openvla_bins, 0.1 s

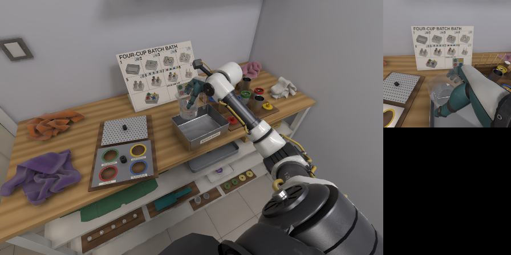R -16 -125 739, -57 61 55, -10 -71 70, 88, tips 14 -7 124, 21 96 125, 4 95 126, -13 91 122, -28 91 108. Base. Head -37 45. Camera 638, 1 -70 -71

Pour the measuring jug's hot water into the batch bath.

138 128 129 131 134 118 193 128 128 128 128 128 128 128 128 128 128 128 128 128 128 128 128 128 128 128 128
